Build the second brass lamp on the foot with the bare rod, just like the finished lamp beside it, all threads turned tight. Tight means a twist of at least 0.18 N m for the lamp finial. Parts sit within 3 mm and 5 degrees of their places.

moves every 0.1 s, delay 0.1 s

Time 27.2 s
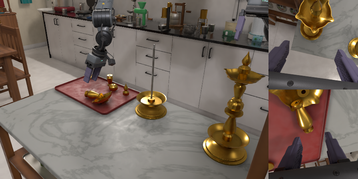C527 R448612488465594500460485410048e477501544 L595544419476591466419501559094e655547485

R498514501
hold
hold
hold
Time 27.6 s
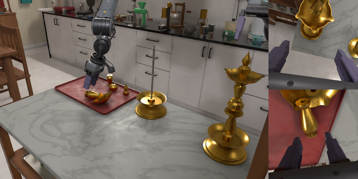C527 R447617488465594502463488408048e480504543 L595544419476591466419501559094e655547485

hold
R500503500502500504500
R500506500504501508500
R501509500505501511500
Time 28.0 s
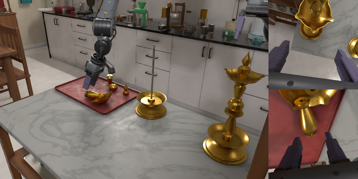C527 R447618488461592504463488408048e481505542 L595544419476591466419500559094e655547485

R499511500506501513500
R499515500505501510500
R501517495503501507500e553529485
R501514500502501505500e545524491
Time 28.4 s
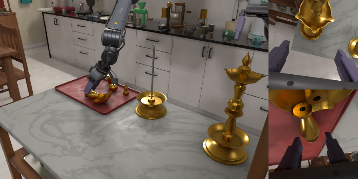C527 R447624487447584511464489407048e503517532 L595544419476591466419501559094e655547485

R501509507e522511497
Re505503499
hold
R501500499
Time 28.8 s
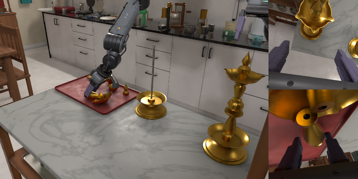C527 R447627488445583513463490408048e508520531 L595544419476591466419500559094e655547485

hold
hold
R499500498499499498500
R499502497496498494500
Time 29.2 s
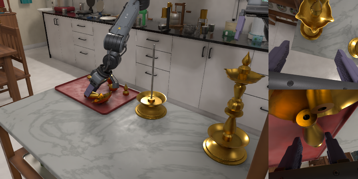C527 R447627488446583512464489407048e507519531 L595544419476591466419501559094e655547485

R499504499495498492500
R499504500495498491500
R502505498496498492500
R500505498498499496500e498498502
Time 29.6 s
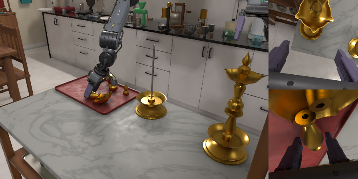C527 R447628487455589505465487407048e496516536 L595544419476591466419500559094e655547485

R500504499499500498500e504500499
R501502500499500499500e501499499
Re500499500
hold
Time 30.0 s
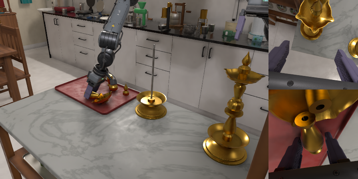C527 R447629487458590503465486407048e495515536 L595544419476591466419501559094e655547485

R500500500500500500460
R500500500500500500460
R499500500500500500460
R500500500500500500460
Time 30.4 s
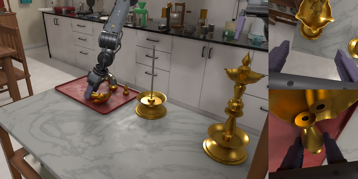C527 R447629487458591503465486407039e495515536 L595544419476591466419501559094e655547485

R500500500500500500490
R500500500500500500490
R500500500500500500490
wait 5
R500497500
R500494500499501500500
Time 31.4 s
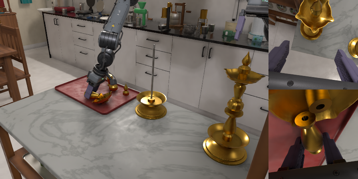C527 R447629487458591503465487407039e495515536 L595544419476591466419501559094e655547485

R498490500494508502500
R496487500489516505500
R496487500484521506500
R496489500481523506500
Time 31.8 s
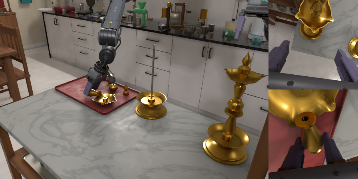C527 R446625487452588498448470420039e486511542 L595544419476591466419500559094e655547485

R496490500479524505500
R496490501479524505500
R496492501478523504500
R496494501477522504500
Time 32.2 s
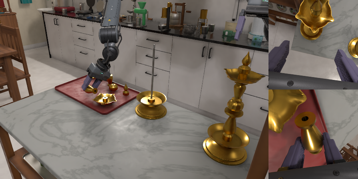C527 R445621488443582490428445457039e479511551 L595544419476591466419500559094e655547485

R496496502476522503500
R496496502476521502500
R495498503476520502500
R495498502475520501500
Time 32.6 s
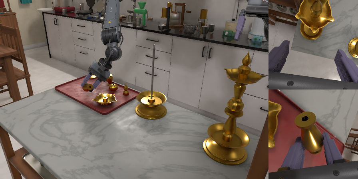C527 R443620489435574482424435505039e476514560 L595544419476591466419500559094e655547485

R497500502474519501500
R497501502473518500500
R497503502473518499500
R496503502473517499500
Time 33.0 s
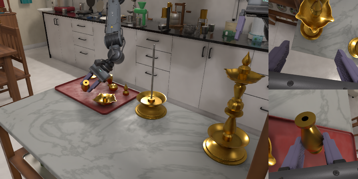C527 R441621490428565474433447551039e477519566 L595544419476591466419500559094e655547485

R497504500472516499500
R498506500472515498500
R499507500472514497500
R498507500472513497500
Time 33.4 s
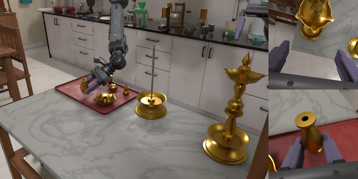C527 R440623490424555467446473580039e480523567 L595544419476591466419501559094e655547485

R499506499478510498500
R500504499486506499500
hold
R499499500498500500500
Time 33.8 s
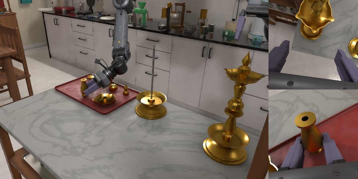C527 R440626490420548463457499590039e487530567 L595544419476591466419501559094e655547485

hold
hold
hold
hold
R500499499
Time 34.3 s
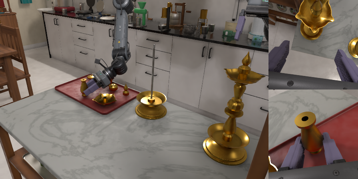C527 R440625490421548462457500590039e487530567 L595544419476591466419501559094e655547485

hold
R500499499
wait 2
R499500500
R499503500
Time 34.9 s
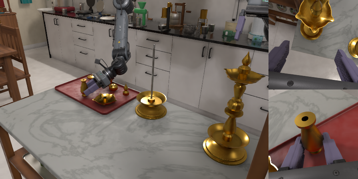C527 R440626490421548462457500590039e487530567 L595544419476591466419501559094e655547485

R500504500
R501504499
R499503500
R499503500
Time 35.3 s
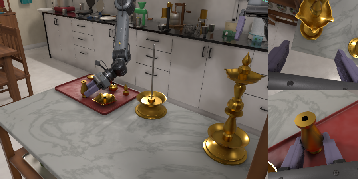C527 R440627490421547462457501590039e489531566 L595544419476591466419501559094e655547485

R500499500500500500500
hold
hold
hold
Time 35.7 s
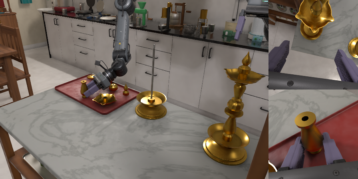C527 R440627490421547462457501590039e489531566 L595544419476591466419501559094e655547486

hold
hold
R499500500501500500512
hold
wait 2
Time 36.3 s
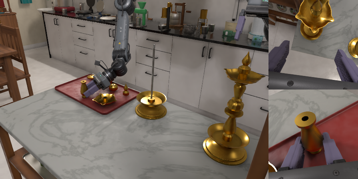C527 R439627490421548462457500590049e489531566 L595544419476591466419501559094e655547485

hold
hold
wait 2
R501500501
hold
